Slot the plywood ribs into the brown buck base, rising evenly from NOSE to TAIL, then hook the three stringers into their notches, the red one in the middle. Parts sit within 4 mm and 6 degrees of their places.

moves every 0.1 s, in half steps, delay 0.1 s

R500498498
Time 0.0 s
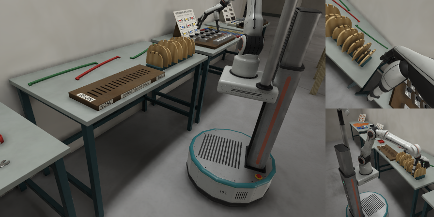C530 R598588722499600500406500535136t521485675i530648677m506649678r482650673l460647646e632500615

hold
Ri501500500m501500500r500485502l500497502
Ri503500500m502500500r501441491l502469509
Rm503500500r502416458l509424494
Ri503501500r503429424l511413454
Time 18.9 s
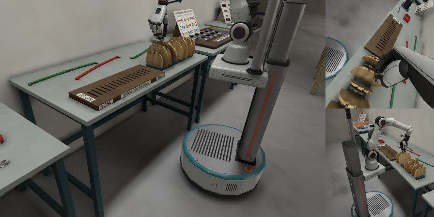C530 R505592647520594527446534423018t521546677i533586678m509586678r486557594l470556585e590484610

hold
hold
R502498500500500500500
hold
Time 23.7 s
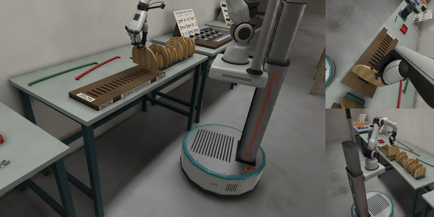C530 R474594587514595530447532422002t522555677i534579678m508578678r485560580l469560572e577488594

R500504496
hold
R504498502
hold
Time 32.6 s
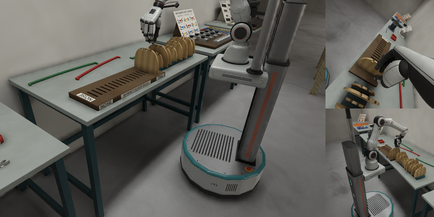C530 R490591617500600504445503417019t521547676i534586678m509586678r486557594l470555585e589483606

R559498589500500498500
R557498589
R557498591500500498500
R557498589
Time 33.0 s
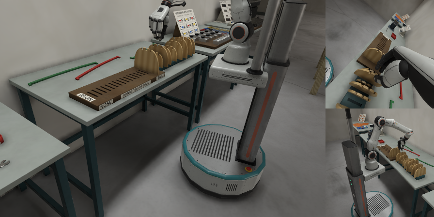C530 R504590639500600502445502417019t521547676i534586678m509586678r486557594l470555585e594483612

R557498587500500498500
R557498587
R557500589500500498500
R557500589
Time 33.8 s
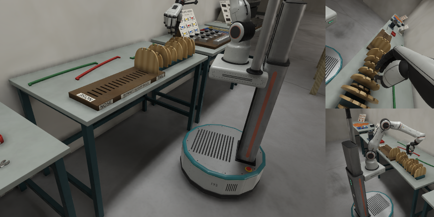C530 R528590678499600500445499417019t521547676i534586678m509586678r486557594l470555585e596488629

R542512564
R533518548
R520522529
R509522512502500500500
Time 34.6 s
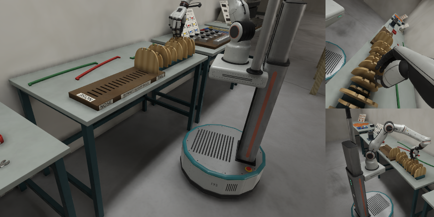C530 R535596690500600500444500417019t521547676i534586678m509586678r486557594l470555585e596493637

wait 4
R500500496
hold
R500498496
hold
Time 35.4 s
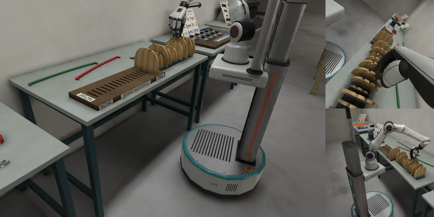C530 R535596690500600500444500417019t521547676i534586678m509586678r486557594l470555585e596493637

hold
R500512500500502500500
R500524502t500502500i500498500m500497500
R502528500t500504500i500496500m500495500
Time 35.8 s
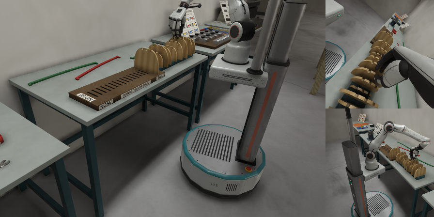C530 R535599690500600500444500417018t521547676i534586678m509586678r486557594l470555585e595494638

R502522498t500504500i500496500m500494500
R502510498t500504500i500496500m500494500
Rt500503500i500496500m500494500
Rt500503500i500496500m500494499
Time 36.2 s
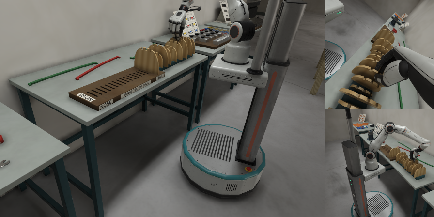C530 R535602690500600500444500417008t522551676i534582678m509579678r486557594l470555585e595494639

Rt500499500i500495500m500499499
Ri500495500
Ri500495500
R502496498t500505499i500499500m499497500l500500499
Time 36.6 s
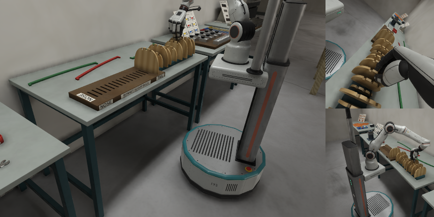C530 R535602690500600500444500417006t521550677i534577678m509578678r486557594l470555585e595494639

R502484498t501511497i499498498m499495498r500500496l500500497
R500468498t501516495i498496497m499493497l501500496
R500450500t501515495i498494497r500500496l501501496
R502438498t501514496r500500496l501501496
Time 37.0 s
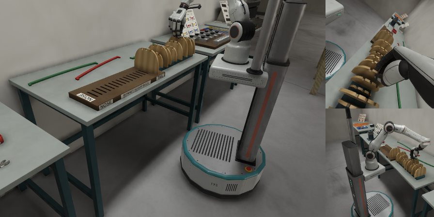C530 R535596691500600500444500417003t521553676i533577678m509576678r486557590l470556581e596493637

R502420498i499493498m500493497r500500496l501501496
R500406498r500501496
R500396496r500501496l500501497
R498400492r499501496l500501497
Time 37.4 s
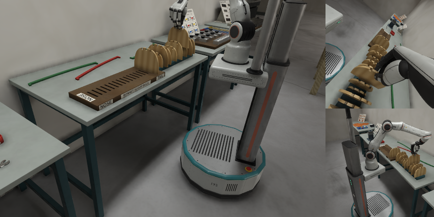C530 R535579690499600501444500417003t521553676i534577678m509577678r486558586l471557577e598490633

R489410479
R478428463r499501497l500501497
R465448444500500498500
R454464426
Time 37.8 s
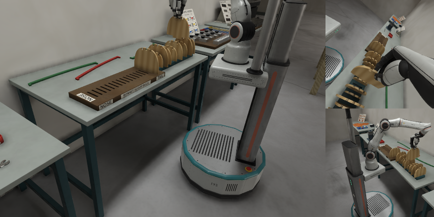C530 R531561685499600501444500417003t521553676i534577678m509577678r486558582l469558574e600487628

R447478413r500502498l500501499
R445486409500500500500
R443488407
R443486407500500502500
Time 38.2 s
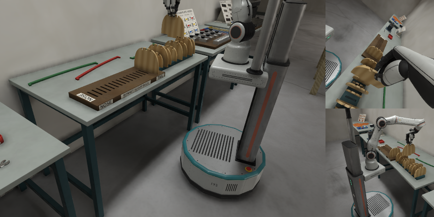C530 R518556663501600502444502417003t521553676i534577678m509577678r486560580l469559572e600482615

R445486407502502502500
R445486407
R443486407500500500500
R441488405
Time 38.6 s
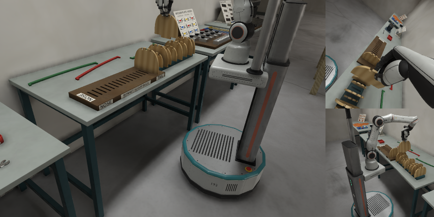C530 R507554645502600503443504418003t521553676i534577678m509577678r486560580l469560572e600480609

R441486407500500502500
R443486409
R443486409500500502500
R443488409500500502500
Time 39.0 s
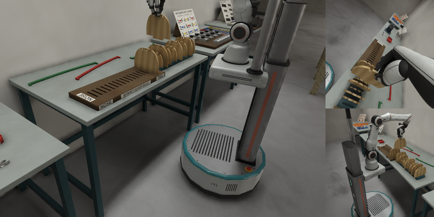C530 R494552624503600504444505418003t521553676i534577678m509577678r486560580l469560572e598480604

R443488407
R445490409500500502500
R449504419
R456522432
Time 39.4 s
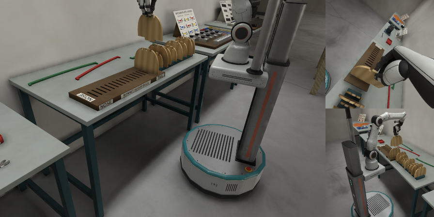C530 R480551601504600506444507418003t521553676i534577678m509577678r486560580l469560572e591482600

R467548446500500502500
R474568457t502513496i498493497m499492496r500501499
R482588469
R487596479
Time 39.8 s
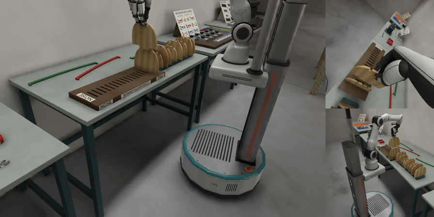C530 R474563592504600506444507418003t522553676i534577678m509576678r486560579l469560572e587483599

R491592484
R493582486502500502500
R495562490508500500500
R498546492512500497500
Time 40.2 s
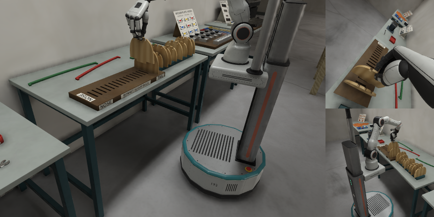C530 R471582588505600508444509418003t522553676i533577678m509576678r486561579l469560572e581486598

R495540486518500493500
R493540478524500491500
R491538474524500491500
R491534476522500493500
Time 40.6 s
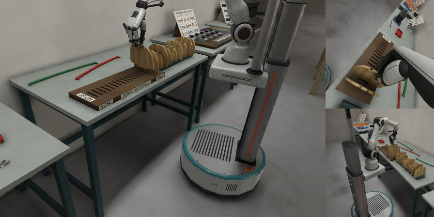C530 R470593584512596524445526421003t522553676i533577678m509576678r486561579l469560572e574490594

R495526482518500495500
R497516488512500497500
R500506494506500500500
hold
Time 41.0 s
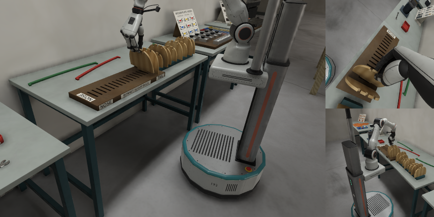C530 R469597581516593532446536424003t522553676i533577678m509576678r486561579l469560572e571492591

hold
hold
Rt500513496i499494498
hold
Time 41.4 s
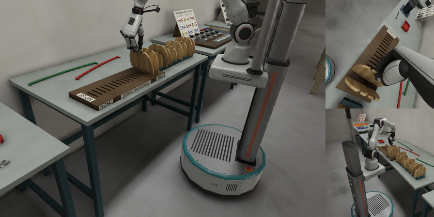C530 R468597581515593533446536424003t522552676i534577678m509576677r486561579l469560572e570492591

hold
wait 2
R504498504
hold
hold
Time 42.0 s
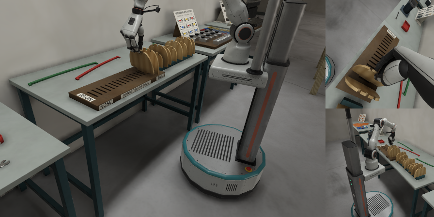C530 R469598582515593533446536424003t522552676i534577678m509576677r486561579l469560572e571492591

hold
R502500502504498498500
R500504502510494493500
R498506502510494491500t499513496
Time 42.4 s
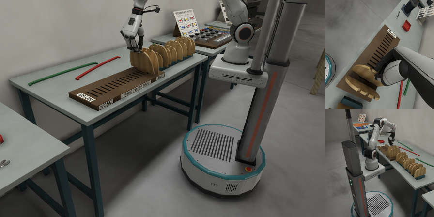C530 R469598582516592535447538424003t522552676i534577678m509576677r486561579l469560572e570492591

R498506502506496496500
R502506500
R504504500
R504504500
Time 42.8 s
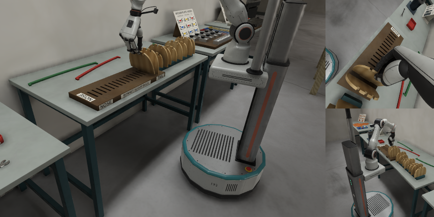C530 R468600582518591538451542424003t522552676i534577678m509576677r486561579l469560572e567494590

R502496502
R504496502
hold
hold
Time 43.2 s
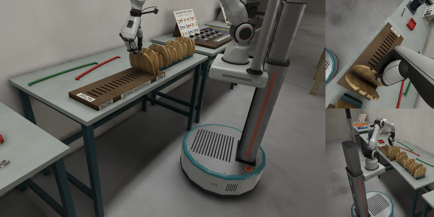C530 R468600582518591539451542424003t522552676i534576678m509576677r486561579l469560572e567494590

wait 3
R502496502498500500500
R502494502496500502500
R504494504492500506500
R508492506486500509500
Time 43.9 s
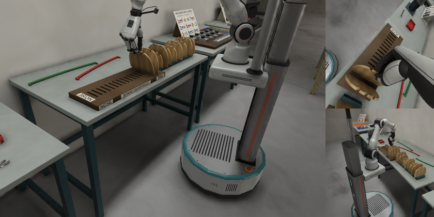C530 R468600582516592537450540423003t522552676i534576678m509576677r486561579l469560572e567494590

R511494511488500509500
R511496511492502506500
R513496509492502504500
R513494509492500504500t498513496
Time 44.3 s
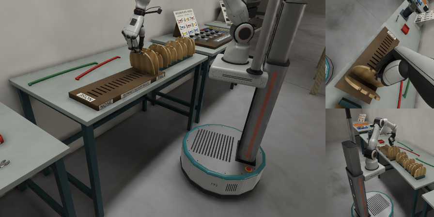C530 R470599583511595529448531421003t522552676i534576678m509576677r486561579l469560572e572491592

R511496509492500504500
R511496509492500504500
R511496511492500504500
R511496511492500502500
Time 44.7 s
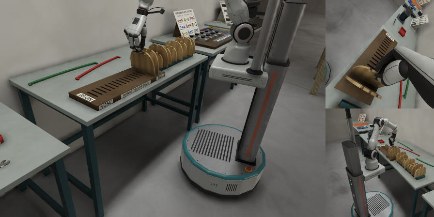C530 R471599585507597523447524419003t521552676i534576678m509576677r486561579l469560572e576489595

R511498511492500502500
R511498511492500502500
R509498512492500502500
R507500514492500500500
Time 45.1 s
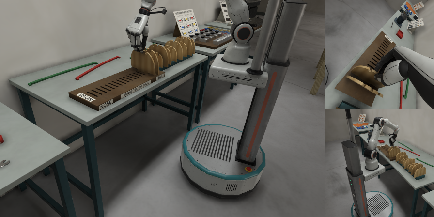C530 R473599587506598518446518418003t521552676i534577678m509576677r486561579l469560572e577488596

R505500514492500498500
R505500512494500498500
R505502514494500500500
R505502514492500500500
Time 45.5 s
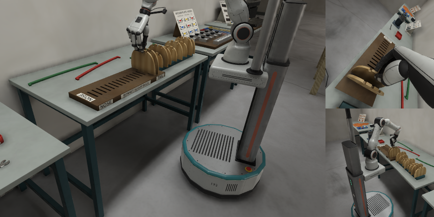C530 R473599590506599513446514417003t521552676i534577678m509576677r486561579l469560572e576488598

R503502512
R503502512496500500500
R505500512494500500500
R505502512494498500500
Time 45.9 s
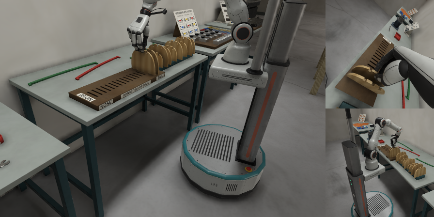C530 R473600592505599509446510416003t521552676i534577678m509576677r486561579l469560572e576489600

R505504512496498500500
R505504510496500502500
hold
R502502504
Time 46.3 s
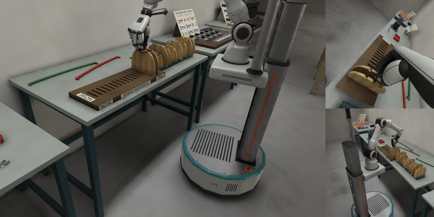C530 R474601594504600505447507416002t522552676i534577678m509575677r486561579l469560572e575489602

hold
hold
R502498500
hold
hold
R502498502
hold
R502498500
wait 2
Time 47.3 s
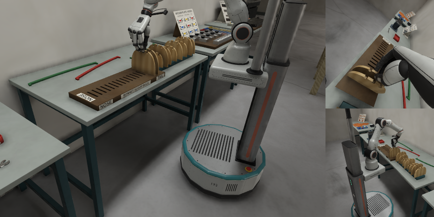C530 R474600594504600505447507416003t522552676i534577678m509576677r486561579l469560572e576489602

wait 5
Rt498510497i499496499m500495498
Rt499503499i500499499m500498499
Rt500499500i500501500m500501500
Rt500499500i500501500m500501500
Rt500498500i500502500m500502500
Rt500498500i500503500m500502500
Rm500503500
Rt500499500m500502500
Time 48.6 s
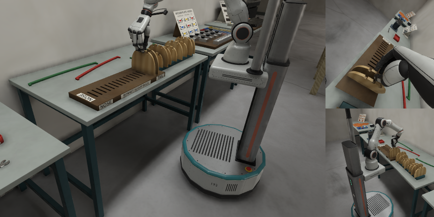C530 R474600594505600505447507416009t522549677i534580678m509578678r486561579l469560572e576489602

Rt500501500i500502500m500503500r500498505l501497503
R502500502m500503500l500498504
R500500502r500498510l501497508
R500492502i500501500r500499508l500500505
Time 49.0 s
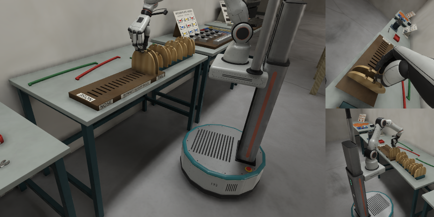C530 R474601594505600505447507416011t522549677i534582678m509582677r486559583l469557575e576489602

R502482502t499498500i500503500m500503500r500499506l501499503
R506470506t499497500i500504500m500504500r500500503l501500502
R511464513r500500503l501500502
R520468531l500500502
